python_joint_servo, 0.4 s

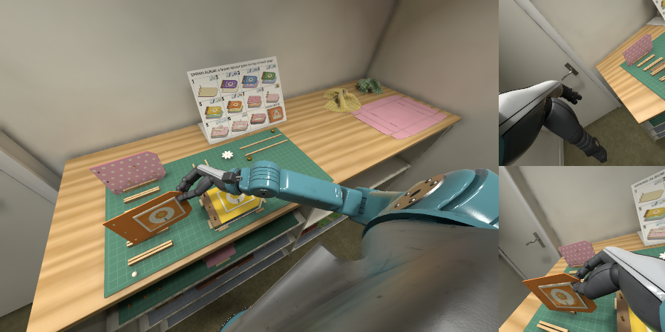R joints 18 40 -32 131 29 -41 88, 450 -62 136, 13 89 -43, 99 -15 -1, 0, tips 14 41 124, 23 51 125, 2 52 125. L joints 25 83 33 123 91 -104 30, 361 417 363, 0 0 -100, -100 0 0, 96, tips 15 12 123, 21 -106 124, 4 -106 125. Torso joints 288. Base. Head -37 47. Camera 139 -48 522, 54 -41 -73, -60 -80 0
right.servo_j([0.308, 0.697, -0.562, 2.279, 0.499, -0.721, 1.531])
right.gripper.move(0.000)
right.move_thumb(0.014, 0.041, 0.124)
right.move_index(0.023, 0.051, 0.125)
right.move_middle(0.002, 0.052, 0.125)
left.servo_j([0.442, 1.449, 0.573, 2.144, 1.597, -1.821, 0.523])
left.gripper.move(0.096)
left.move_thumb(0.015, 0.012, 0.123)
left.move_index(0.021, -0.106, 0.124)
left.move_middle(0.004, -0.106, 0.125)
torso.move(0.288)
base.move(0.000, 0.000, 0.000)
head.move(-0.644, 0.821)

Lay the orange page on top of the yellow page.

right.servo_j([0.228, 1.141, -0.392, 2.330, 0.911, -0.526, 1.553])
right.move_thumb(0.020, 0.074, 0.106)
right.move_index(0.020, 0.031, 0.115)
right.move_middle(0.005, 0.039, 0.118)
left.servo_j([0.442, 1.451, 0.573, 2.143, 1.597, -1.820, 0.522])
